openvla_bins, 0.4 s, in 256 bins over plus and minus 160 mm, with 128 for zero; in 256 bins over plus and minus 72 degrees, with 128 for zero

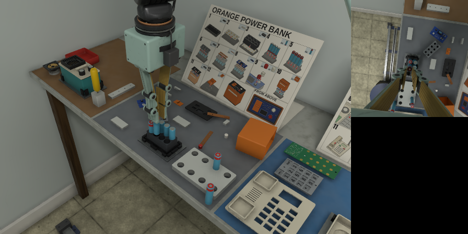R -49 -14 825, -2 77 64, 69 -45 57, 17. Camera 643, 1 -77 -64

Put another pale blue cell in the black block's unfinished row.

128 131 130 128 128 128 16
